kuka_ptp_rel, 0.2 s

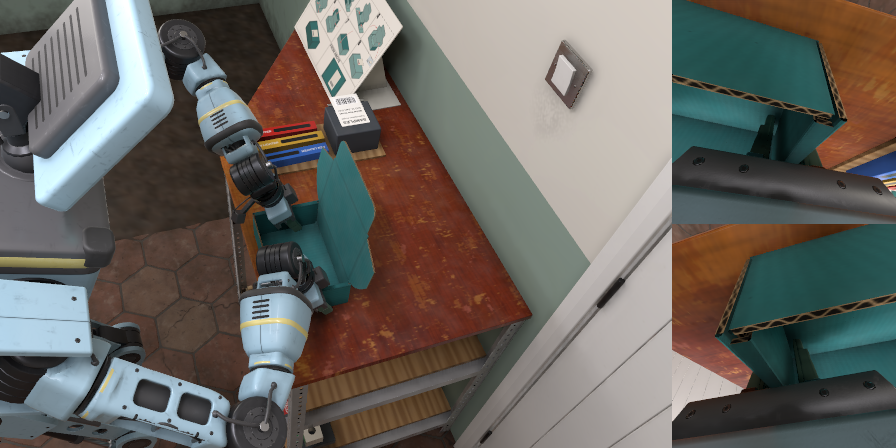R joints 81 28 -74 104 35 -87 70, 541 -108 22, 45 -2 -89, 1 100 -2, 26. L joints 112 29 -113 105 52 -64 91, 541 117 21, 44 -1 -90, 0 100 -1, 26. Torso joints 422. Base. Camera 286 -687 1120, 25 56 -79, 94 -32 8

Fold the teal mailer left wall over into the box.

R: PTP_REL {A1 0.30, A2 0.57, A3 0.70, A4 1.58, A5 0.38, A6 -0.70, A7 0.31}
L: PTP_REL {A1 0.85, A2 0.50, A3 0.53, A4 1.09, A5 0.80, A6 -0.83, A7 -0.22}
